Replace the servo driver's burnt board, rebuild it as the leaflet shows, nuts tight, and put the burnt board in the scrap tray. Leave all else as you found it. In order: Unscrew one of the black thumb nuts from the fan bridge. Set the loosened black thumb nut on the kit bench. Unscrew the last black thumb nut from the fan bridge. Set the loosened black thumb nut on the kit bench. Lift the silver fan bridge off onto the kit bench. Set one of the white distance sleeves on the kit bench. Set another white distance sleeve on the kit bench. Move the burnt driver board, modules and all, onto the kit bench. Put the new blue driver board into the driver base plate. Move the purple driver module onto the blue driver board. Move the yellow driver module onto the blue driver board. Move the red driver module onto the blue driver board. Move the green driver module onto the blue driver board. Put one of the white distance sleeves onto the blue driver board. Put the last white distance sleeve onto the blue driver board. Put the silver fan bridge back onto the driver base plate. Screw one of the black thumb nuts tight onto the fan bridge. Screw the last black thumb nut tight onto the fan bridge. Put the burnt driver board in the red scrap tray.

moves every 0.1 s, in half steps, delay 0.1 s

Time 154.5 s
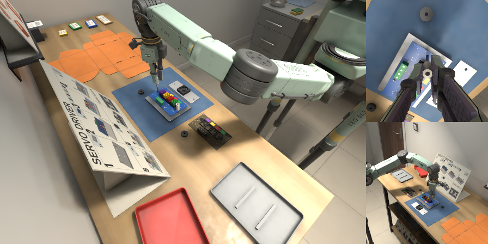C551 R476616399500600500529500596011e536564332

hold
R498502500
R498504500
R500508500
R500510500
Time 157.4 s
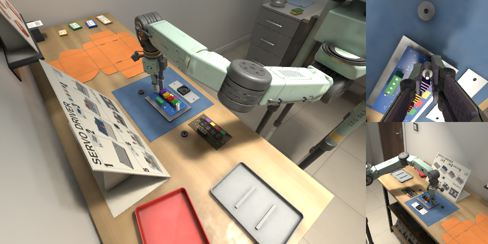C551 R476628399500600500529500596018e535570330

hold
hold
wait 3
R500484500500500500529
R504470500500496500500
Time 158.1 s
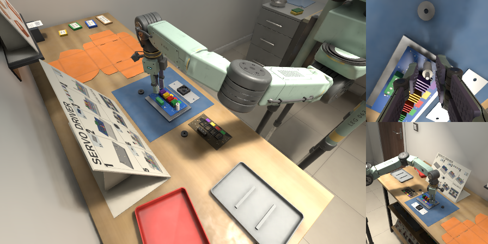C551 R476628399500600500529500596026e535569330

R524464506500476500500
R548470512500456500500
R562480518500444500500
R568492518500440500500e516482480
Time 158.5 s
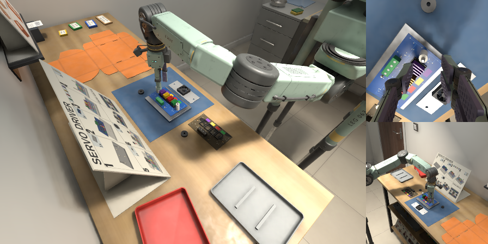C551 R483621400500600500507500600051e538563328

R570502520500436500500e506506480
R570512518500436498500e506508482
R560524516500440498500e506498490
R548534512500444498500e502508490
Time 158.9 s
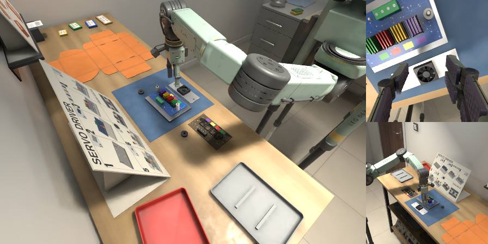C551 R498622405499600500461500592055e540562324

R530538508500456498500e492532492
R514534504500472498500e492532494
R504520502500486498500
hold
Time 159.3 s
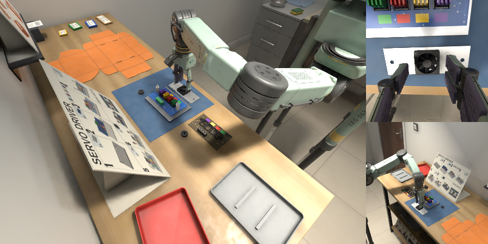C551 R503629406500600500437500578055e539567323

hold
R500514500
R500528500
R500530502
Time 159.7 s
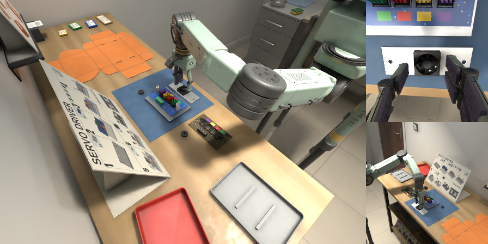C551 R503632406501600499436501576055e539569323

R500526502502500502500
R500514500
R500504498500500500500
hold
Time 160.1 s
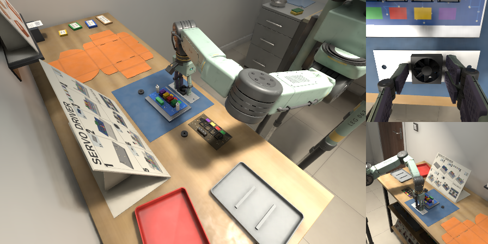C551 R503636406500600500436500577055e538570323

hold
R500500500500500500482
hold
hold
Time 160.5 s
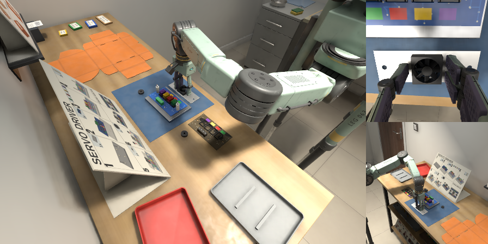C551 R503636406500600500436500577052e538570323

hold
hold
hold
R500500500500500500492
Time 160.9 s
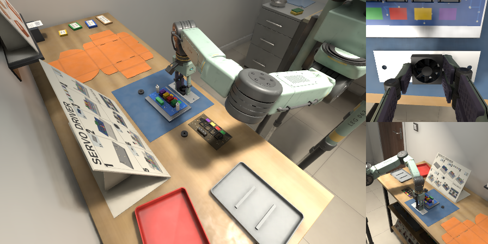C551 R503636406500600500436500577043e538570323

hold
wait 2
R500492500
R500480500
R500456500
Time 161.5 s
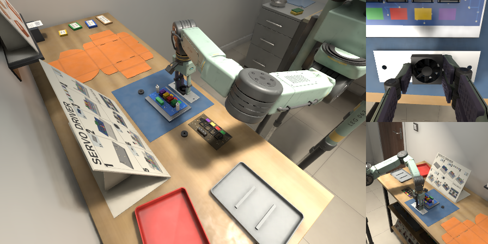C551 R503635406500600500436500577043e538570323

R498434498
R486418486
R474416470
R456438448
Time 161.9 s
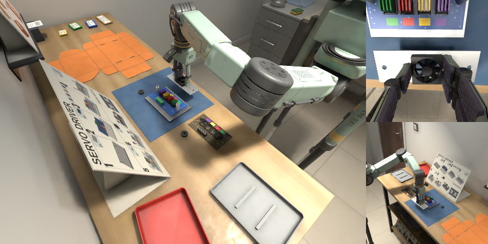C551 R501618403500600500436500577043e541562323

R444468432
R442494430
R448508438e504518480
R466518462
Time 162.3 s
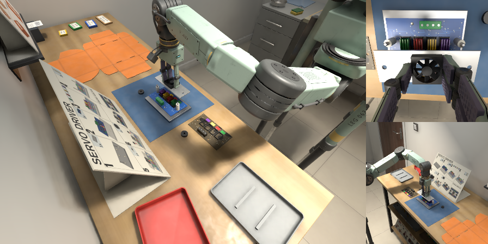C551 R490614390501600500436500577043e544562319

R482524480
R494516492
hold
hold
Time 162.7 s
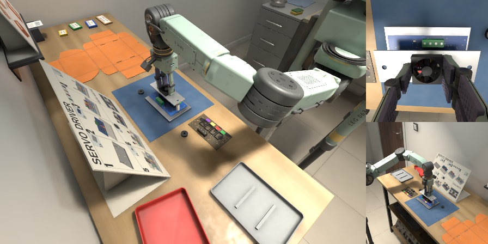C551 R486618386500600500436500577043e544566317

R500500502
R500502502
R500504500
R500506500
R500508500
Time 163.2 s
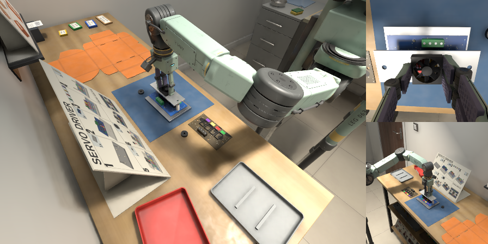C551 R486618386500600500436500577043e544566317

R500508500
R500508500
R500508500
R500508500
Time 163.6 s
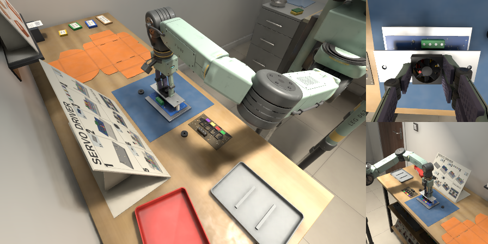C551 R486620386500600500436500577043e543567316

R500508500
R500508500
hold
hold
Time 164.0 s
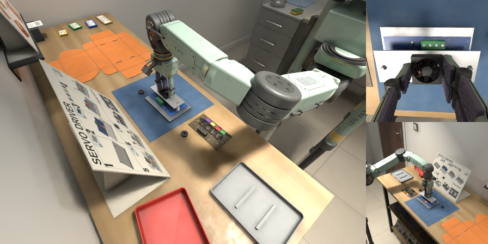C551 R486622386500600500436500577043e543567316

R500502500500500500512
hold
hold
hold
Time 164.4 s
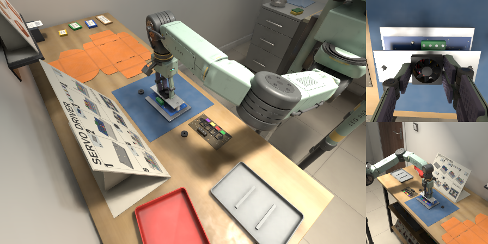C551 R486622386500600500436500577053e543567316

hold
hold
R500488500
R502476496500498500500
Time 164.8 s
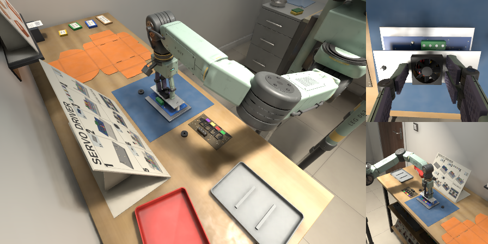C551 R486622386500600500436500577055e543567316

R512462476500480500500
R522456450500460500500
R532470424500446500500
R538492408500440500500
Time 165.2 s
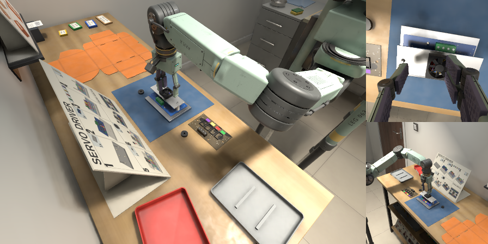C551 R491614376500600500418500557055e551561309

R540500400500438500500
R542502400500436500500e576492438
R542510402500436498500e570516438
R536526414500438498500e558534446
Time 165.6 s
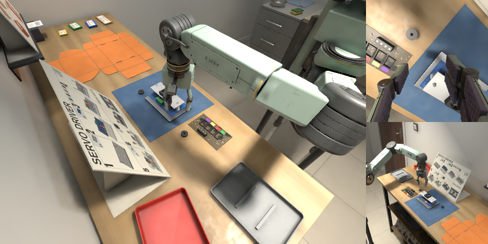C551 R499614357499600500402499519055e564559298

R522554444500440498500e536532464
R508574480500448498500e512522484
R502568498498462498500e498518494
R502550500500474500500
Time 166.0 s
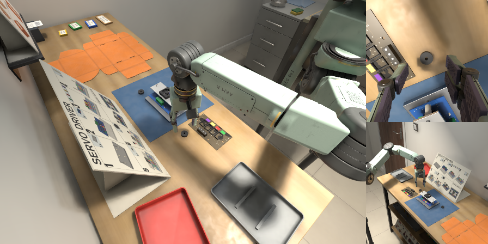C551 R503626347500600500403500477055e573565290

R500524500500488500500
R500506500
hold
hold
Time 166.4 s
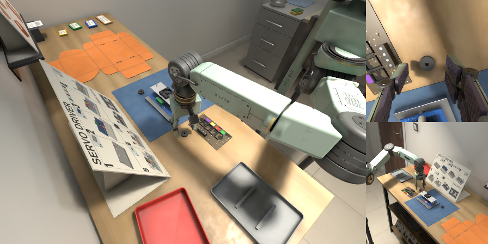C551 R503631348500600500405500469055e572568289

R500514500500500500481
R500528500
R500532500
R500526500
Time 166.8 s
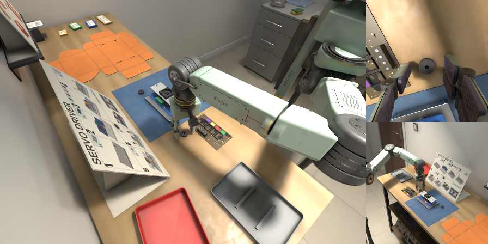C551 R503635348500600500405500469046e572569289

R500514500
hold
hold
R500500500500500500484
hold
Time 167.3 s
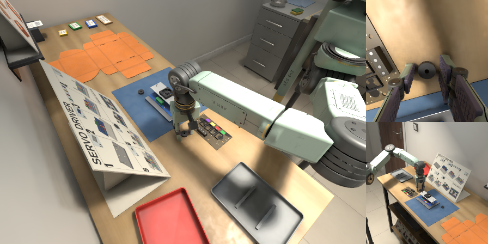C551 R503638348500600500405500469036e572570289

hold
hold
hold
hold
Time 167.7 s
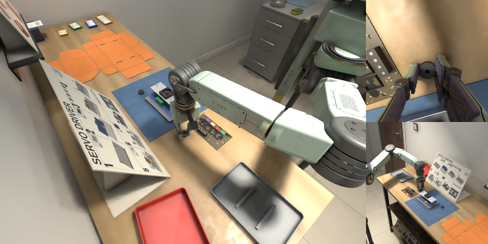C551 R503638348500600500405500469024e572570289

R500500500500500500496
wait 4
R500492500
R500480500
R500456500
R500432504
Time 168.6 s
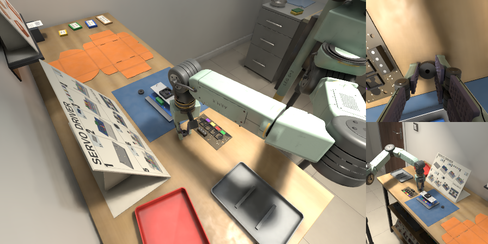C551 R503636348500600500405500469023e572570289

R496418518500498500500
R490416538
R484440564
R480468586500498500500e444482548
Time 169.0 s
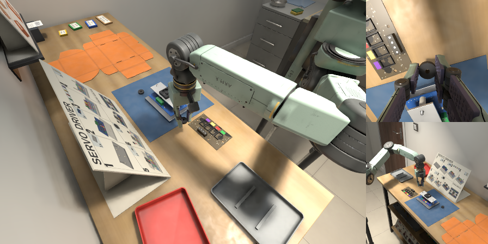C551 R502619352500600500405500468023e571561293

R480492592e440492550
R484506582e448498544
R488518554
R494524528
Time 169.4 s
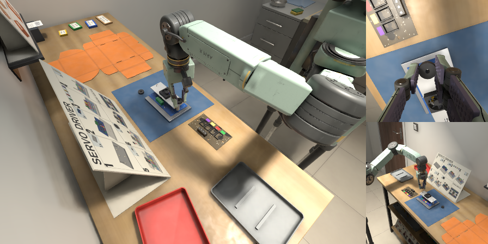C551 R498616372500600500405500468023e557559305

R498516510
R500506502
hold
hold
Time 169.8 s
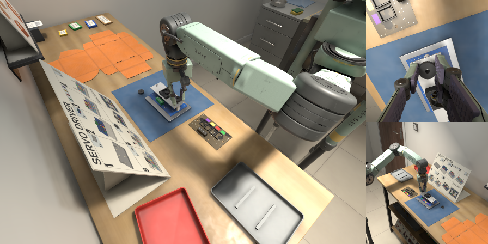C551 R497619374500600500405500467023e556560305

hold
R500502500500498500500
R500504500
R500506500
R500508498
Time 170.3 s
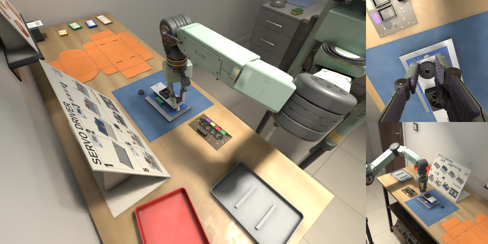C551 R497619374500600500406500467023e556560305

R500508498
R500508500
hold
R500500500
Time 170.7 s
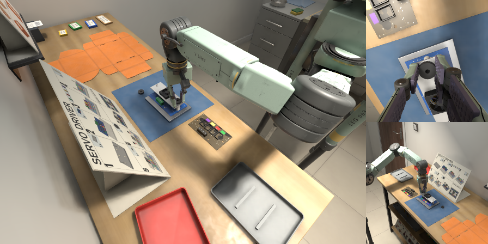C551 R497621374500600500406500467023e556560305

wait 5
R500500500500508500500
R500500500500546500500
R500500500500586500500
R500500500500604500500
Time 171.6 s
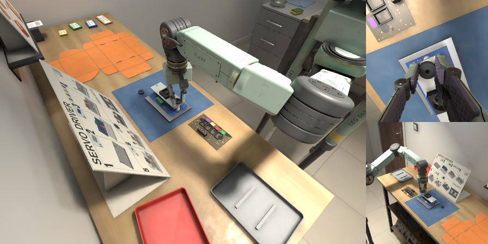C551 R497621374500600500402500481023e556562304

R500500500500610500500
R498500500500610500500
R498500500500606500500e490532496
R498500502500610500500
